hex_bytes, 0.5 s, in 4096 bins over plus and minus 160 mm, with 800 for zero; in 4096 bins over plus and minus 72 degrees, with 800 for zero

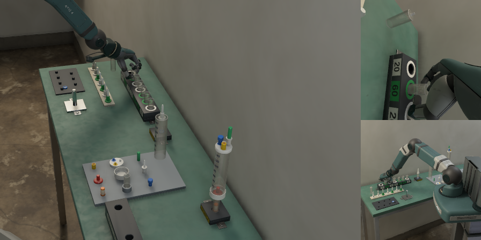R -118 929 1681, 49 85 -18, 43 -5 90, 16, tips 17 25 107, 17 68 108, 6 44 70. Base. Camera 980, 3 56 83, 100 -6 0

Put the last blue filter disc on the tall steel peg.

7EF7816417F482F838EA780E8428008117BE8018007FE811800800800
